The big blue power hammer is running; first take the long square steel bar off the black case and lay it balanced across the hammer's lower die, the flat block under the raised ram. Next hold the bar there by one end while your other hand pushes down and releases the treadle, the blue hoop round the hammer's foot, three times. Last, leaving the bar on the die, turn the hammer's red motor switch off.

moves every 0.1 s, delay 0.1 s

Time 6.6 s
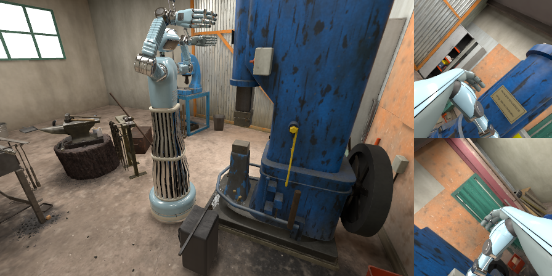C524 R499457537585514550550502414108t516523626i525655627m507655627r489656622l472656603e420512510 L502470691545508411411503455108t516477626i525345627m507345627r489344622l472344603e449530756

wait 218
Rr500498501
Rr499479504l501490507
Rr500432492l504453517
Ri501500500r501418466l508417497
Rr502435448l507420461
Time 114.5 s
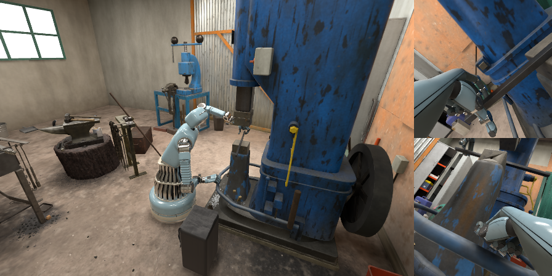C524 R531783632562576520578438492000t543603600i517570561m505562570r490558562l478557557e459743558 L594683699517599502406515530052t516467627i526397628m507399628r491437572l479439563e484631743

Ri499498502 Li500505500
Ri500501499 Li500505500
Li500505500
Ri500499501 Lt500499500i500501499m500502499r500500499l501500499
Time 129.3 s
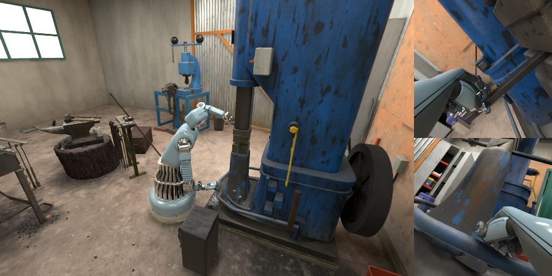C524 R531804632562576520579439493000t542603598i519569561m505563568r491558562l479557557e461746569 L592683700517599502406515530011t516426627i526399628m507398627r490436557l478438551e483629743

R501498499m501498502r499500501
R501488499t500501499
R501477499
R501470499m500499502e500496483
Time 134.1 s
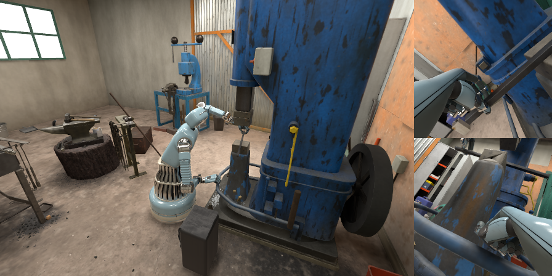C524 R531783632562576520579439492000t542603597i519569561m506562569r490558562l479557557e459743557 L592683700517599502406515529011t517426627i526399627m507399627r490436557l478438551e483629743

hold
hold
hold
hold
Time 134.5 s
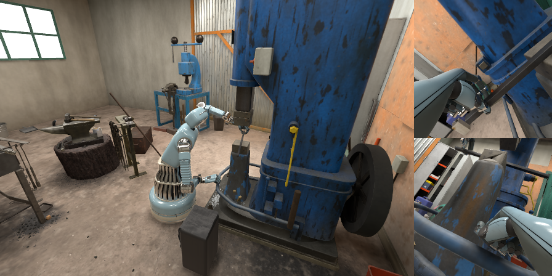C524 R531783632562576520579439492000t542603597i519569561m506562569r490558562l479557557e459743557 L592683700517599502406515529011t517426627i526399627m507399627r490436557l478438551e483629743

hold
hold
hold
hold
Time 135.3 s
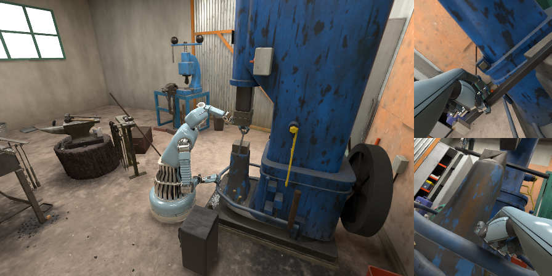C524 R531783632562576520579439492000t542603597i519569561m506562569r490558562l479557557e459743557 L592683700517599502406515529011t517426627i526399627m507399627r490436557l478438551e483629743

hold
hold
hold
hold
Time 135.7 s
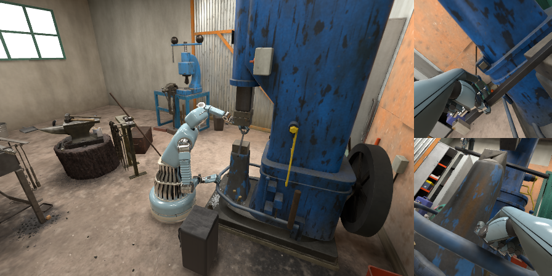C524 R531783632562576520579439492000t542603597i519569561m506562569r490558562l479557557e459743557 L592683700517599502406515529011t517426627i526399627m507399627r490436557l478438551e483629743

hold
hold
hold
hold
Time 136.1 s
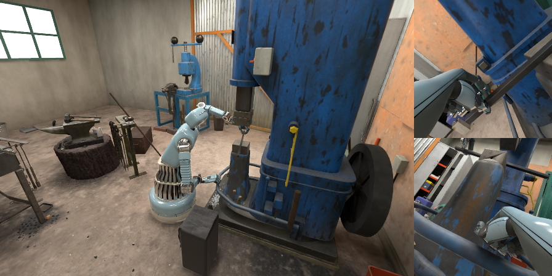C524 R531783632562576520579439492000t542603597i519569561m506562569r490558562l479557557e459743557 L592683700517599502406515529011t517426627i526399627m507399627r490436557l478438551e483629743

hold
hold
hold
L500500500
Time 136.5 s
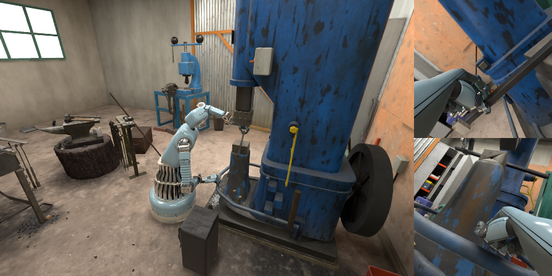C524 R531783632562576520579439492000t542603597i519569561m506562569r490558562l479557557e459743557 L592683700517599502406515529011t517426627i526399627m507399627r490436557l478438551e483629743

hold
hold
hold
hold
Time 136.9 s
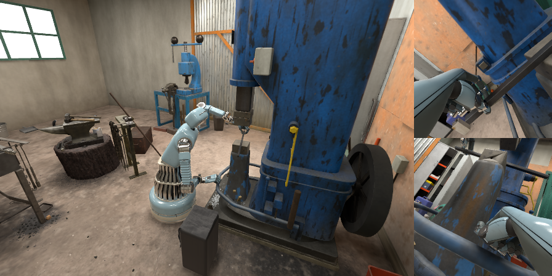C524 R531783632562576520579439492000t542603597i519569561m506562569r490558562l479557557e459743557 L592683700516599502406515529011t517426627i526399627m507399627r490436557l478438551e483629743

L500500500
hold
hold
hold
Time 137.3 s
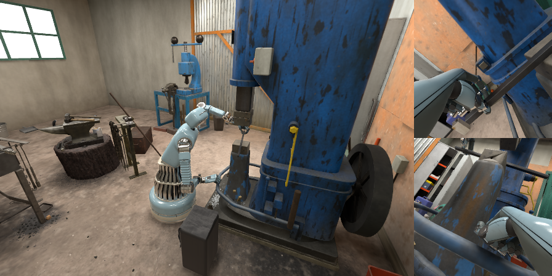C524 R531783632562576520579439492000t542603597i519569561m506562569r490558562l479557557e459743557 L593682700516599502406515529011t517426628i526399627m507399627r490436557l478438551e483629743

R500493500 Lt500493498i498506498m500504499r501500500l499500500
R500485500 Lt500498500i500502500m500501500
R500480500 Lt500502498i500498500m500499500
R500477499 Lt500503499i500496500m500496500
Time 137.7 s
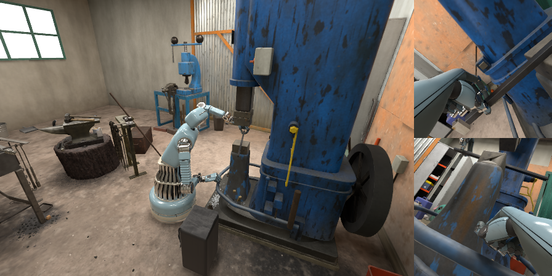C524 R531777632561576520579439492000t542603597i519569561m506562569r490558562l479557557e459742555 L593682700516599502406515529013t517427628i526398628m507398627r491436557l477438551e483629743

R500474497501502500500 Lt500506499i500491500m500491500r500500501l500500501
R500472494502503499500e499497493 Lt500517500i501482500m500482500r500500504l500500502
R501471491503504498500e500497493 Lt500511501i500487500m500486500r500501505l501501504
R501471488504505498500e497498494 Lt499508500m500493500r500501509l502502508
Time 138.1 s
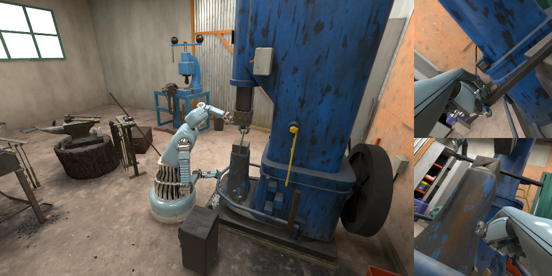C524 R532765630563575520578438488000t542603597i519569561m506562569r490558562l479557557e458741552 L593683700517599502406515530041t517440627i527382628m507382627r491436561l477438553e483629743

R501472486505506498500e495499495 Lr500500506l501501505
R502473485505507498500e495499497 L499497500t500500499r500500505
R502473484505508498500e495499498 L499491500499499497500t501497498r499500503l501500502
R501473484505508498500 L498484501498498494500r499500503l501500502
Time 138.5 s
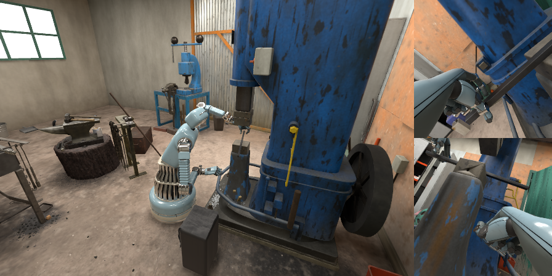C524 R532752623566573519575438475000t542603597i519569561m506562569r490558562l479557557e456740550 L593681700518598502406517529044t516442628i526381628m507382627r491437568l478439558e482628742

R501474485505507498500 L494478504497498491500r499500503
R501476486505507498500 L490476508496498489500i500501500l501499502
R501480487504506498500 L486483511496497488500r500500502
R501483490503505498500 L484493514496497488500l501500502
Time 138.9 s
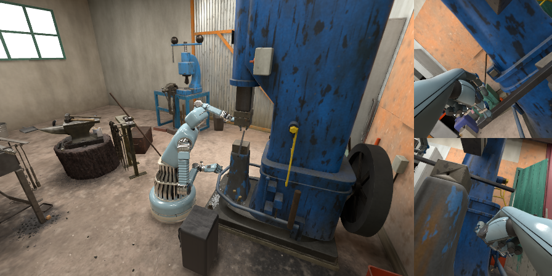C524 R533742616570570517570439463000t542603597i519569561m506562569r490558562l479557557e453740550 L589672703534594497409534524041t516440627i526382628m507382627r490437571l479439561e472626743

R501484491503504498500 L483498514495498489500
R501484491503505499500e501501501 L481498514495498488500
R501484490503505499500 L481498514496497488500l501500501e471531511
R500485492503504499500 L484499513496498490500
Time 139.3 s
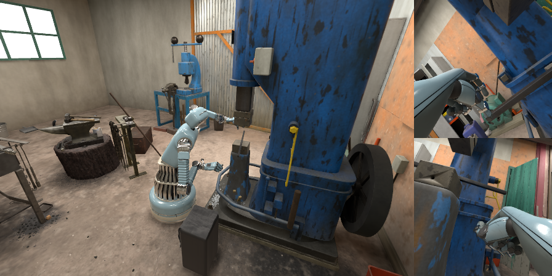C524 R533735613571568516567440457000t542603597i519569561m506562569r490558562l479557557e453740550 L583670708549587492415550519041t516440627i526382628m507382627r490437572l479439562e462636748

R500488493502504499500 L487499511497498492500
R501490494502503499500 L489500509498498493500
R501492495502502499500 L492500505498499495500
R500496497
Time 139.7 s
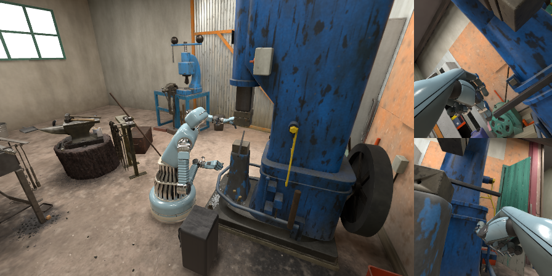C524 R534730610573567515564441451000t542603597i519569561m506562569r490558562l479557557e453741551 L578670713560579490422561514041t516440627i526382628m507382627r490437572l479439563e452649751

L499500501
hold
hold
hold
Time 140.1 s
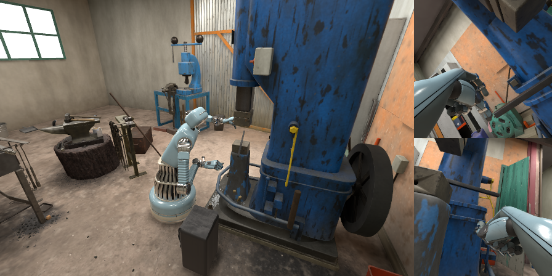C524 R534730609573567514564441451000t542603597i519569561m506562569r490558562l479557557e453741551 L577670713561579490422562513041t516440627i526382628m507382627r490437572l479439563e451651751

hold
Rt500504503i501503502m499502508
Rt499504503i501502503
Rt499491511i501502504m499502508
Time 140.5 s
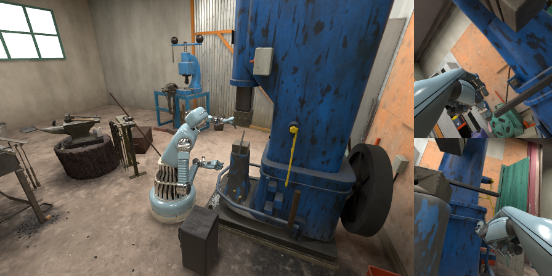C524 R534730609573566514564441451000t542605600i519571562m505563575r490558562l479557557e453741551 L577670713561579490422561513041t516440627i526382628m507382627r490437572l479439563e451651751

Rt499496508i501501504m500503508
Rt499496508i502501505m500503508
Rt499500505i502501505m500503508
Rt499497506i502501505m500504508
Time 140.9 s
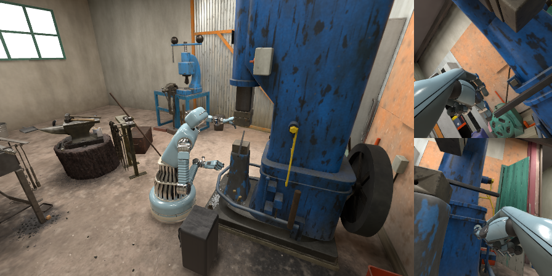C524 R534730609573566514564441451000t542599610i521573565m505566584r490558562l479557557e453741551 L577670713561579490422561513041t516440627i526382628m507382627r490437572l479439563e451651751

Rt499495506i502501505m501505508
Rt499494506i502501506m501505508
Rt498494506i502502506m500506508
Rt498494505i502501506m500506508
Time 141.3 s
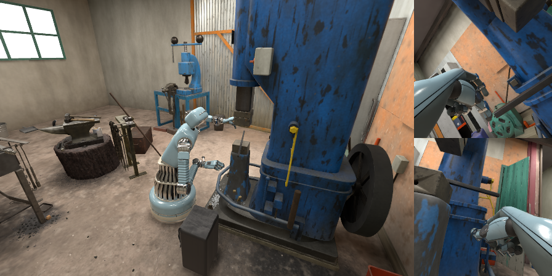C524 R534730609573566514564441451000t543590618i523576569m506572594r490558562l479557557e453741551 L577670713561579490422561513041t516440627i526382628m507382627r490437572l479439563e451651751

Rt498494505i501502506m500507508
Rt499493504i500502506m500507508
R500499500t499493504i500502506m500508507 L500499500
R500496500t499492503i500503506m500508507e496498502 L499496500
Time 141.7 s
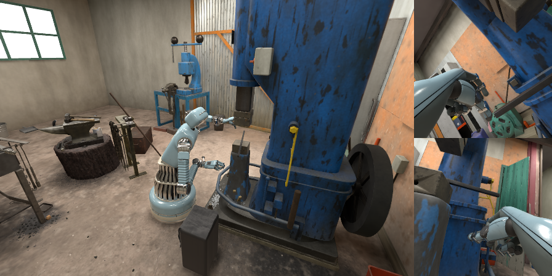C524 R534730609573567514564441451000t542582624i524579574m506580603r490558562l479557557e453741551 L577670713561579490422561513041t516440627i526382628m507382627r490437572l479439563e451651751

R500492500500500499500t499493502i500503506m500509507e490495504 L499492500e499494501
R499488500t500492502i500503506m500509507e488491504 L499488500500500499500e500491502
R499486500t500496501i500504506m500510506e489487504 L499485500e500487502
R499483500t500499500i500504506m500510506e489483504 L499482500e500483503
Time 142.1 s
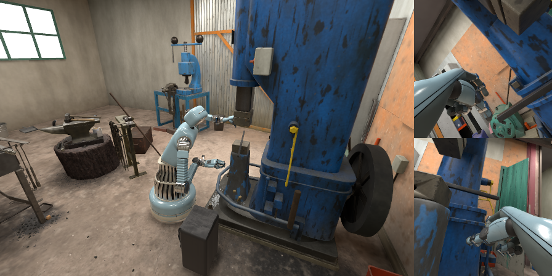C524 R534724609574566514563440451000t541572627i524583582m506592613r490558562l478557557e448737553 L577664713561578490423562513041t516440627i526382628m507382627r490437572l479439563e451647751

R500480500t500499500i500505506m500511505e489481505 L499479500e500480503
R500477500t500501500i500505506m500511505e490481505 L499476500e500477502
R499474500500500499500t500503500i500506506m500512504e491481506 L499474499e500475502
R499476499t500503500i500506505m500512504e492481504 L499476500e500476502
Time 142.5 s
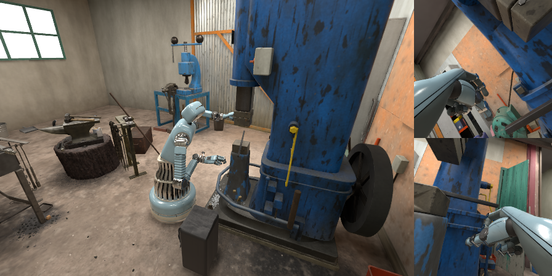C524 R534715609574566514563440451008t541572627i524588589m506604619r490558562l478557557e445731555 L577655713561578489423562513041t516440627i526382628m507382627r490437572l479439563e451640752

R500479500t500498500i500507505m500512503e494481503 L499479500500500499500e500478502
R500481500t500495501i500507505m500513503e494480503 L499481500e500480502
R499480500t500492501i500507505m500513502e494479502 L499480500e501479502
R499478500t500495500i500508504m500513501e495479503 L500477500e501477502
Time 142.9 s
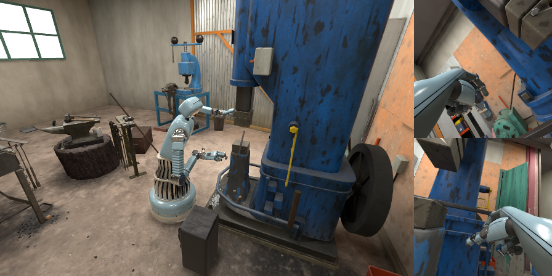C524 R534704609574565514562439451024t541570627i524598596m506622624r490558562l478557557e441720557 L577644713562578489423563513041t516440627i526382628m507382627r490437572l479439563e451627753

R500480500t500500499i500508504m500514501e495480503 L500479499e501477502
R500480500t500503499i500509504m500514500e495480503 L499480500e501477501
R499480500i500509503m500514499e495479502 L499480500e500477501
R499479500t500503499i500509503m500514498e495479502 L500479500e501476501
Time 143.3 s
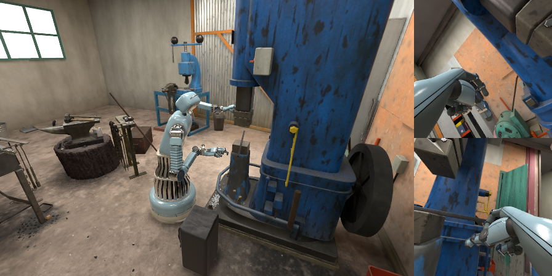C524 R534695609574565514563439451038t541569627i524609601m506639624r490558562l478557557e439711558 L576635713562578489423563513041t516440627i526382628m507382627r490437572l479439563e451617754

R500480499t500500499i500510503m500514498e496479502 L500480500e501477501
R500479499t500493500i500510502m500514497e496480502 L499480499e501476500
R499480500t499488500i501510502m500512497e496480503 L499479500e501476500
R499480500t499488500i501510501m500510498e496480502 L500480500e501477500
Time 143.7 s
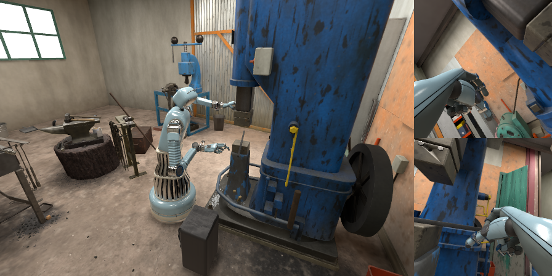C524 R534686609574565514563440451058t541564626i524621605m506657621r490558562l478557557e437701559 L576626713562578489423563513041t516440627i526382628m507382627r490437572l479439563e451606754

R500481500i501511501m500507500e496480502 L500481500e501477500
R500481500i500511500m500505500e496480502 L500481500e501476500
R500479500i500511499m500505500e496480503 L500479500e501475500
R499479500i500510499m500505500e496480502 L500479499e501475499
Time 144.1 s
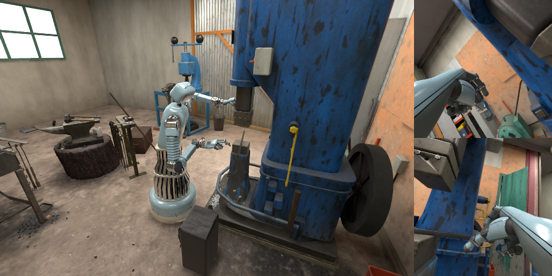C524 R534677609574565514563440451075t540558626i525634605m506665621r490558562l478557557e436692560 L577617713562578489423563513041t516440627i526382628m507382627r490437572l479439563e452596754

R499481500i500508500m500505500e497480502 L500481500e501476499
R500482500i500505501m500505500e497480502 L500482500e501476499
R500481500i500504502m500505500e496480502 L499481500e500475499
R500481499i500504502m500505500e496480502 L499481500e501475499
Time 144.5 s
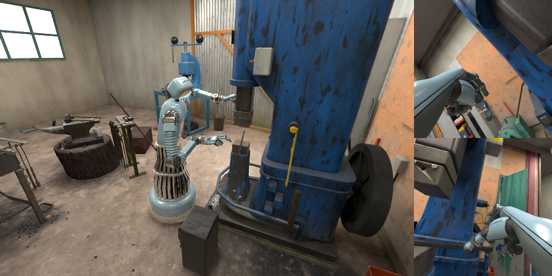C524 R534670609574565514563439451082t540558626i525642606m506671621r490558562l478557557e435686561 L577610713562578489423563513041t516440627i526382628m507382627r490437572l479439563e452587754

R500480499i500504502m500505500e496480502 L500480500e501476499
R500480500i501504501m500505500e497480503 L500480499e501476499
R499480500i501505501m500505499e497480503 L500480499e501476499
R499481500i500505501m500505499e497480502 L500481500500500501500e501477499
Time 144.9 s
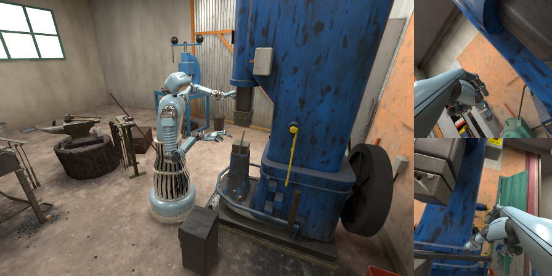C524 R534661609574565514562439451088t541558626i525648608m506678621r490558562l478557557e433677562 L577601713562578489423563513041t516440627i526382628m507382627r490437572l479439563e452576753

R500482500500500501500t500500499i500504501m500505499e497480502 L500481500e501477499
R500480500t500508500i500504501m500505499e496480503 L500480499e501477499
R500479499t500507500i500504501m500505498e496480503 L500480500e501478499
R500480499t500505500i500504501m500505498e496480502 L500481500e501479499
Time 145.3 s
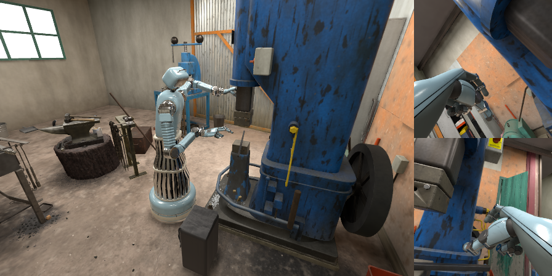C524 R534651609574566514563440451090t541563628i525654609m506685619r490558562l478557557e431665564 L577591713561578489423562513041t516440627i526382628m507382627r490437572l479439563e453564753

R499481500t500504500i500505500m500505498e496480503 L500481500e501479499
R499481500t500505500i500505500m500505498e496480503 L500481500e501480499
R500482500i500505500m500504498e496480503 L500482499e501481500
R500485500t500501500i500504500m500504498e495480503 L500485499e501481500
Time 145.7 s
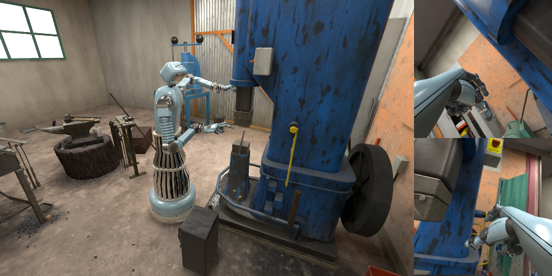C524 R534643609574566514563440451091t541568628i526660610m506691616r490558562l478557557e429656565 L577583713561578489423562513041t516440627i526382628m507382627r490437572l479439563e453555752

R500489500i500504500m500504498e495484503 L500489500e502485500
R500492500i501504500m500504498e495490503 L500492500e501492500
R500496499t500499500i501504500m500504498e496496503 L501496500
Rt500499500i500504500m500504498 L501498500500500501500
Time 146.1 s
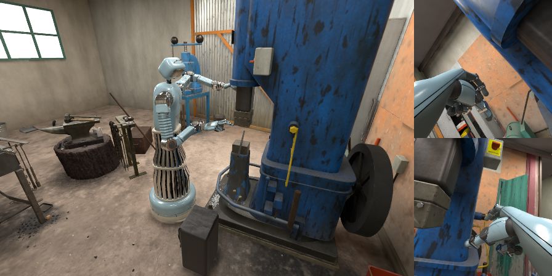C524 R534640609574566514563440451096t541567628i526665610m506695614r490558562l478557557e427652566 L577580713561578489423562513041t516440627i526382628m507382627r490437572l479439563e454550752

Ri500504500
R500498500500500500500t501500500i500505499
Rt500501500i500505499
Ri500505499
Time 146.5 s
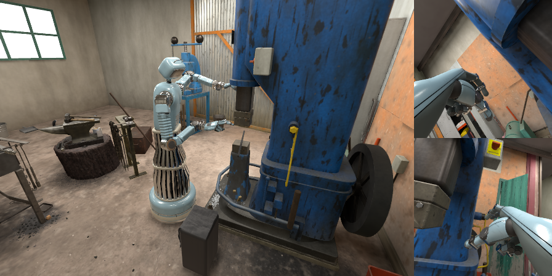C524 R534640609574566514563440451102t541567628i526672609m506699612r490558562l478557557e427652566 L578580713560579489422561513041t516440627i526382628m507382627r490437572l479439563e454550752

Rt500499500i500505499
R499498500i500505499 L499498500
R499495500i501505498e498497502 L499495500e499499501
R499492500t500501500i501505498e496493504 L499491499e499496501
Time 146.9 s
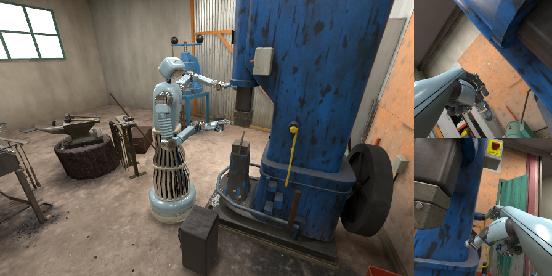C524 R534639609574566514563440451106t541566628i526678607m506699612r490558562l478557557e427651567 L578579713561579489422561513041t516440627i526382628m507382627r490437572l479439563e453550752

R500488500i501505498e496489504 L499488500e499492501
R500485500t500501500i500504498e497485503 L499484500500500499500e499488501
R500482499t500499500i500504498e497482502 L499481499e499485500
R499479499i500504498e497481502 L499478499e499483500
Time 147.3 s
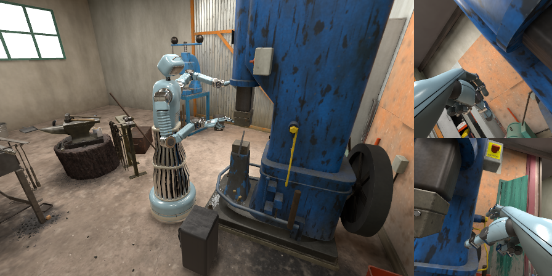C524 R534632609574566514563440451108t541567628i527684605m506699612r490558562l478557557e425645568 L577572713561578489423562513041t516440627i526382628m507382627r490437572l479439563e453545753

R499476500i500504498e498480503 L500476500e499483500
R500473500t500500499i500504497e499480503 L500474500e499482500
R500477500t500501500i500504497e499480502 L500477500e499482500
R499481500t500502500i500504497e498480501 L500480499e500483500
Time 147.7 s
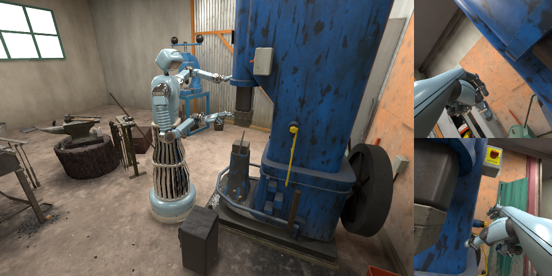C524 R534622609574566514563440451108t541567627i527689602m506699612r490558562l478557557e425638569 L577562713561578489423562513041t516440627i526382628m507382627r490437572l479439563e453539753

R500480500t500503500i500503498e498480501 L500479500e499483500
R500479500t500500499i501503498e499480502 L499479500e499482500
R500481499t500498500i501503498e498480501 L499481500e499483500
R500481499t500498500i501503498e498480501 L500481499e500483500
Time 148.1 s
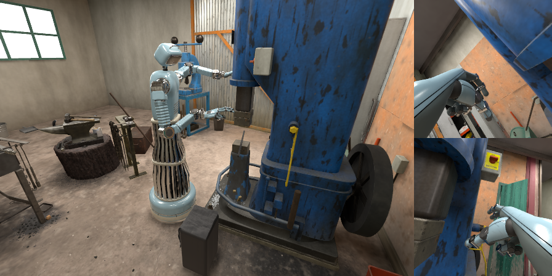C524 R534612609574566514563440451108t541568627i528694598m506699612r490558562l478557557e424627570 L577552713561578489423562513041t516440627i526382628m507382627r490437572l479439563e452529753

R500479500t500502500i500503497e499480501 L500479499e500482500
R500480500t500502500i500504497e499480501 L500479500e500483500
R499481500i500503497e498480501 L499481500e500483500
R499480500t500499500i500503497e498480501 L500480500e500482500
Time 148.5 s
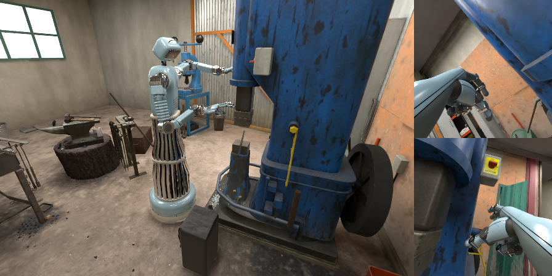C524 R534605609574566514563440451108t541569628i528698595m506699612r490558562l478557557e424620570 L577545713561578489423562513041t516440627i526382628m507382627r490437572l479439563e452523753

R500480500i500504495e499480501 L500479500e500482500
R500481499e499480501 L500481500e500483500
R500481500t500501500i501503496e498480501 L500481499e500483500
R500479500t500501500i501502497e499480501 L499479499e500482500
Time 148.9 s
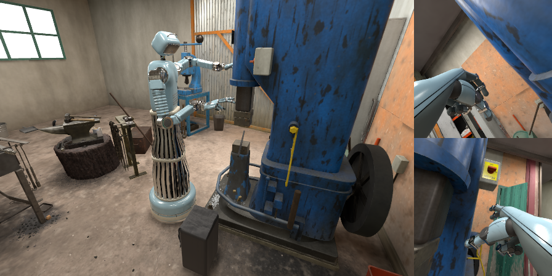C524 R534595609574566514563440451108t541568627i529702590m506699612r490558562l478557557e423609571 L577535713561578489423562513041t516440627i526382628m507382627r490437572l479439563e452513753

R499479499e499480501 L499480500e500482500
R499481500t500499500i500501498e499480501 L500480500e500483500
R500480500e499480501 L500479499e500483500
R500480500t500499500e499480501 L500480500e500482500
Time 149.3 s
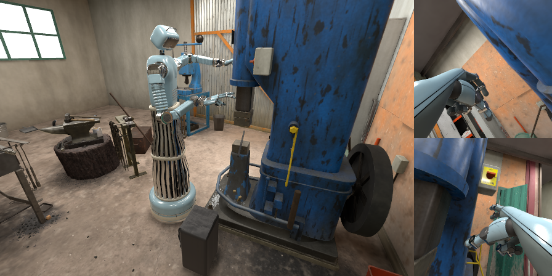C524 R534586609574566514563440451108t541568627i529704587m506699612r490558562l478557557e423600571 L577525713561578489423562513041t516440627i526382628m507382627r490437572l479439563e452505753

R500481500t500501500e499480501 L500482500e500483500
R500480500t500501500e499480501 L500480499e500483500
R500478499e499480501 L500478499e500482500
R500479499t500499500e499480500 L500479500e500482500
